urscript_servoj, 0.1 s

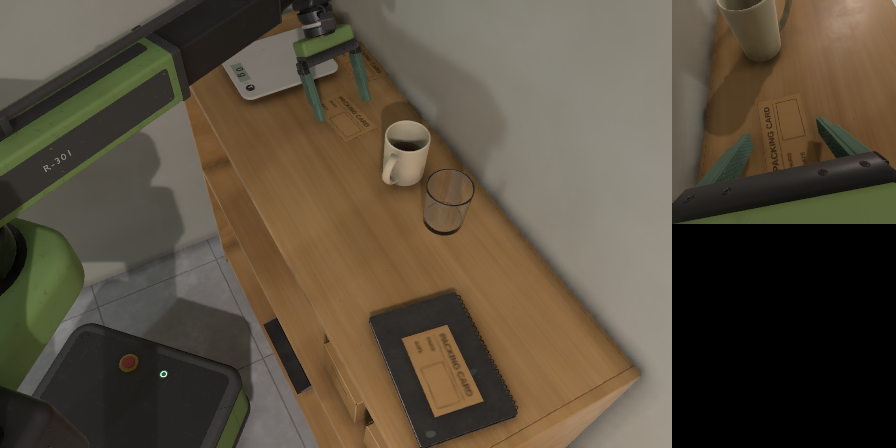R joints 22 207 -31 -99 -75, 639 -374 26, -34 -41 -85, -78 63 0, 97. Torso joints 603. Camera -230 -634 859, 56 18 -81, 30 -95 1
servoj([0.3789, 0.207, -0.5375, -1.7312, -1.3110])
rq_move(29)
set_torso([0.603])

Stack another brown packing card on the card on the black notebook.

servoj([0.3902, 0.205, -0.5076, -1.7177, -1.3163])
rq_move(45)
